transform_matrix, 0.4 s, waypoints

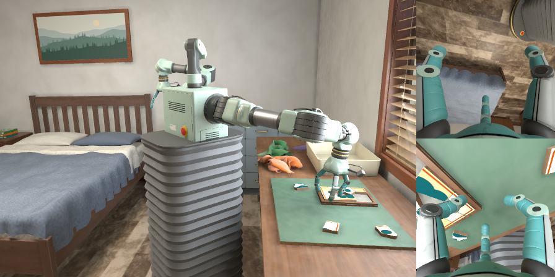R 316 -500 74, -11 12 -99, -94 32 14, 75, tips 0 -46 147, 39 23 147, -39 22 147. L 164 587 324, 0 0 -100, 0 -100 0, 142, tips 0 82 147, 71 -41 147, -71 -41 147. Base. Camera -708 -1206 584, 54 81 -23, 83 -56 -3
right matrix: -0.329 -0.938 -0.109 0.316 -0.941 0.316 0.118 -0.500 -0.076 0.141 -0.987 0.074; gripper: 0.075; thumb: 0.000 -0.046 0.147; index: 0.039 0.023 0.147; middle: -0.039 0.022 0.147
left matrix: 1.000 0.000 -0.001 0.164 0.000 -1.000 -0.001 0.587 -0.001 0.001 -1.000 0.324; gripper: 0.142; thumb: 0.000 0.082 0.147; index: 0.071 -0.041 0.147; middle: -0.071 -0.041 0.147
base: 0.000 0.000 0.000

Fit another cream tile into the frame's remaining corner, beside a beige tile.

right matrix: 0.238 -0.971 -0.031 0.223 -0.970 -0.239 0.033 -0.574 -0.040 0.023 -0.999 0.064; gripper: 0.076; index: 0.040 0.023 0.147; middle: -0.040 0.023 0.147
